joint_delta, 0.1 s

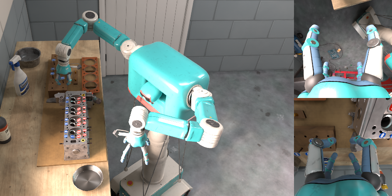R joints 61 99 -63 115 96 -78 20, 387 -459 176, 8 -3 -100, 97 21 8, 49, tips 0 -31 123, 31 0 123, 0 31 123, -31 0 123. L joints 99 68 -74 96 -70 98 -39, 460 277 311, 0 0 -100, 0 -100 0, 126, tips 0 73 123, 73 0 123, 0 -73 123, -73 0 123. Torso joints 493. Base. Camera 1070 911 1441, -52 -52 -68, -75 66 8

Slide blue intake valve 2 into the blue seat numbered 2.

R451565486454546533380499t500499500i500500500m500500500r500500500 B500500500
